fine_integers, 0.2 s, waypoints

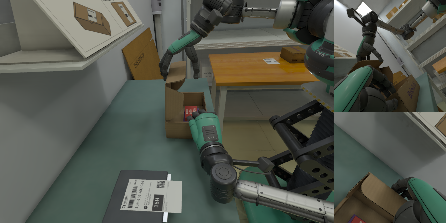R 550 13 985, 0 2 -100, 100 1 0, 82, tips 15 -2 124, 21 95 125, 4 95 125, -13 95 122, -28 96 106. L 478 119 864, 10 -82 -56, -8 56 -83, 9, tips 15 -35 125, 21 -59 125, 4 -60 126, -13 -59 121, -28 -61 109. Base. Camera 534 565 1201, 10 -84 -54, -99 -8 -7
54969,1303,98497,-22054,-22233,-213,8197,1482,-170,12425,2113,9518,12524,371,9536,12542,-1295,9513,12193,-2783,9629,10643,47783,11880,86379,-1864,27304,-14427,921,1516,-3539,12459,2096,-5937,12549,422,-5984,12575,-1287,-5870,12124,-2766,-6083,10934,0,0,0

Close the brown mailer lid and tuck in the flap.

52322,1276,97662,-22034,-22225,-119,8172,1489,-162,12427,2106,9469,12533,363,9622,12520,-1291,9528,12193,-2770,9582,10661,47733,11808,85214,-1974,27543,-14245,0,1529,-3582,12484,2017,-4952,12253,422,-4784,12175,-1263,-5634,12066,-2770,-6094,10938,-4,4,2
